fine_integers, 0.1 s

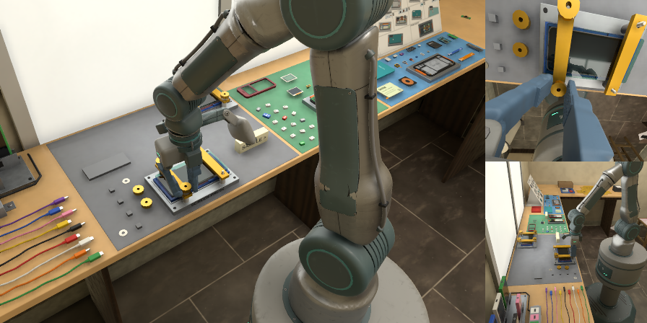R 397 -78 59, -4 -5 -100, -54 -84 6, 24. Base. Camera 22 474 760, 30 -67 -68, -88 -47 6
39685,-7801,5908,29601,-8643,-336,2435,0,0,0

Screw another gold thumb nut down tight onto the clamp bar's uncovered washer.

39509,-7741,6000,28846,-10943,-420,1549,-2,1,-1
